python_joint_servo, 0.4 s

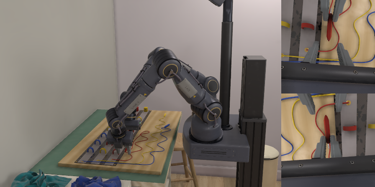R joints -35 67 15 75 -26 45 -28, 427 221 865, 1 26 -97, 100 -3 0, 10. L joints 35 33 11 100 2 51 -118, 429 294 864, 0 -48 -88, -100 2 -1, 41. Torso joints 507. Base. Camera 64 1595 1478, 20 -95 -25, -98 -20 -3
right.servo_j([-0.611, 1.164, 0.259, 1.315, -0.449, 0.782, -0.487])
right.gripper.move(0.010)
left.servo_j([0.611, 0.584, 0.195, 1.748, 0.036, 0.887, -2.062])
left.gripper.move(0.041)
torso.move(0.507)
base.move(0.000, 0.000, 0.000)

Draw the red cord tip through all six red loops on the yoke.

right.servo_j([-0.651, 1.220, 0.264, 1.219, -0.442, 0.818, -0.476])
right.gripper.move(0.000)
